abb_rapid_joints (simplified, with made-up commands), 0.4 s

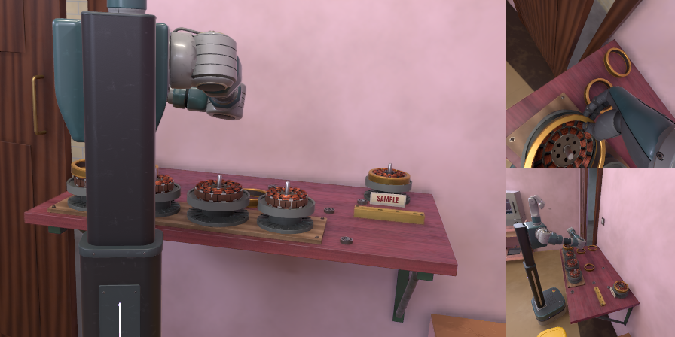R joints 70 14 -82 99 54 -94 87, 470 103 111, -34 4 -94, 94 -7 -34, 5, tips 14 35 125, 24 55 125, 6 56 126, -10 43 56, -22 42 51. Torso joints 737. Base. Camera -1071 -97 478, 96 -14 -24, -13 -99 4
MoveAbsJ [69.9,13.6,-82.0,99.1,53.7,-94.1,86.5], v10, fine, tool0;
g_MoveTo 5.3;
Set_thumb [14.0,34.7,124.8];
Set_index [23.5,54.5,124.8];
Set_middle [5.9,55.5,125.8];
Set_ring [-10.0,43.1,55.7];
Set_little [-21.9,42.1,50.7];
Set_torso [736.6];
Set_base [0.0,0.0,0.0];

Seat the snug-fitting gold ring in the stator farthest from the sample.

MoveAbsJ [69.6,13.5,-82.1,98.8,53.5,-93.8,86.4], v10, fine, tool0;
g_MoveTo 8.5;
Set_thumb [14.0,32.4,124.6];
Set_index [23.6,55.8,124.9];
Set_middle [6.0,56.6,125.9];
Set_ring [-10.3,42.5,56.0];
Set_little [-21.4,41.7,50.9];
Set_base [-0.1,0.0,0.0];
